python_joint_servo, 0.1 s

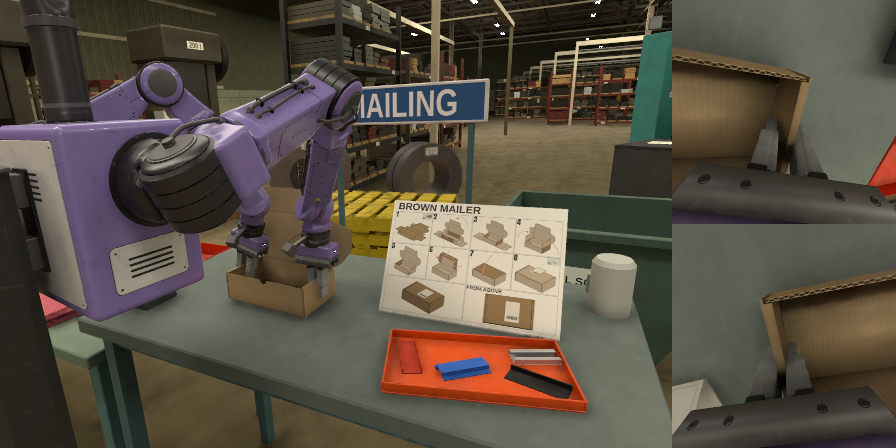R joints 116 5 31 92 -39 -47 60, 497 -86 44, 0 0 -100, -10 99 0, 12. L joints 126 -12 16 97 -21 -46 64, 472 146 51, -3 26 -97, -10 96 26, 19. Torso joints 833. Base. Camera -247 -694 476, 78 57 -27, 58 -81 -4
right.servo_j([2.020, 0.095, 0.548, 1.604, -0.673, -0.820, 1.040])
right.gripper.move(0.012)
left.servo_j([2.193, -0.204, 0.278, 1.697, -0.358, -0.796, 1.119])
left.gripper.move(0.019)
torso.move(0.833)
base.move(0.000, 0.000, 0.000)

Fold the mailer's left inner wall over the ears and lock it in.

right.servo_j([2.080, 0.162, 0.490, 1.716, -0.714, -0.758, 1.054])
right.gripper.move(0.000)
left.servo_j([2.164, -0.255, 0.352, 1.643, -0.406, -0.883, 1.221])
left.gripper.move(0.000)
base.move(0.000, 0.000, 0.001)
